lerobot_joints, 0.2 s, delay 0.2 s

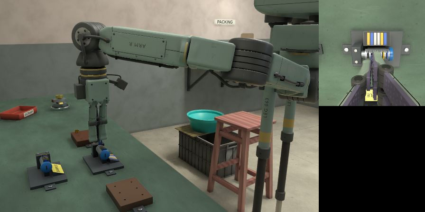R joints -5 105 88 69 77 97 133, 754 -318 901, 0 0 -100, 32 95 0, 0. Torso joints 583. Camera 1151 275 1158, -71 -66 -25, -68 73 0
{"j1.pos": -4.6, "j2.pos": 104.5, "j3.pos": 87.5, "j4.pos": 69.0, "j5.pos": 77.1, "j6.pos": 97.2, "j7.pos": 133.2, "grip.pos": 0, "t1.pos": 582.6}

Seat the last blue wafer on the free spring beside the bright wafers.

{"j1.pos": -5.0, "j2.pos": 104.3, "j3.pos": 87.5, "j4.pos": 69.9, "j5.pos": 77.5, "j6.pos": 96.5, "j7.pos": 132.8, "grip.pos": 0, "t1.pos": 582.7}
